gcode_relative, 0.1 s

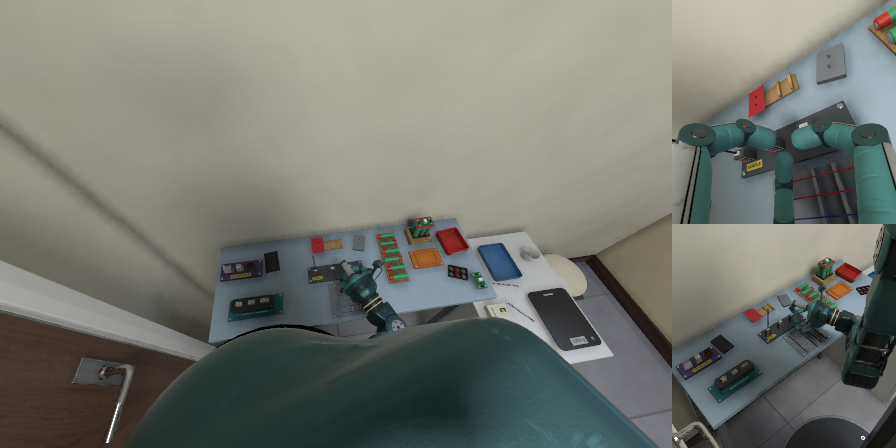R 352 -272 71, 84 -19 -50, -54 -22 -82, 19, tips 0 -17 137, 15 9 136, -16 9 137. Base. Head -35 55. Camera 89 -41 824, 47 -33 -82, -57 -82 0

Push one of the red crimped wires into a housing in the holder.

G91 G1 X-0.5 Y2.2 Z-0.3 A-0.8 B3.4 C2.0 S18.7
